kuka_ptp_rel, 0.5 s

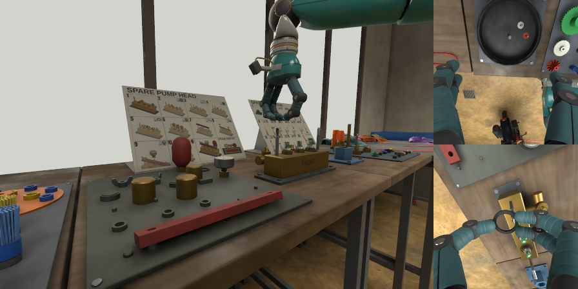R joints 92 109 -47 106 109 -97 43, 444 -431 140, 0 1 -100, 96 -28 0, 25, tips 0 -23 130, 12 20 130, -12 20 130. L joints 64 130 -29 101 -56 90 -81, 400 484 192, 0 0 -100, 0 -100 0, 126, tips 0 75 145, 12 -74 147, -12 -74 147. Torso joints 309. Base. Head -34 6. Camera 162 -52 128, 82 -56 -10, -57 -82 0

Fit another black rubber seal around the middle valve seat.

R: PTP_REL {A1 -6.43, A2 2.81, A3 -4.67, A4 -12.95, A5 -0.70, A6 6.74, A7 -31.29}
R: GRIP(25.4)
R: SET_index({index_x 0.0, index_y -1.0, index_z 0.5})
R: SET_middle({middle_x 0.0, middle_y 0.4, middle_z 1.1})
L: PTP_REL {A1 0.10, A2 0.10, A3 -0.15, A4 0.05, A5 0.06, A6 -0.06, A7 -0.06}
